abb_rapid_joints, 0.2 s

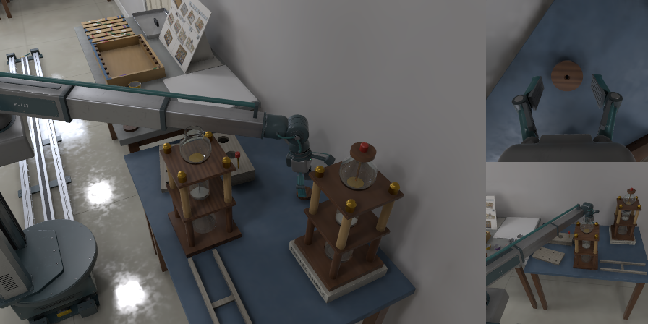R joints 33 85 272 272 -3 -74 15, 918 -583 48, 14 -15 -98, -73 -68 0, 74. Torso joints 587. Camera 297 -1339 1011, 34 66 -67, 89 -46 -1
MoveAbsJ [33.2,85.1,271.7,271.9,-3.2,-73.6,14.6], vmax, fine, tool0;
g_MoveTo 73.9;
Set_torso [587.2];

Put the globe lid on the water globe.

MoveAbsJ [33.3,84.1,273.6,273.8,-2.7,-72.6,14.4], vmax, fine, tool0;
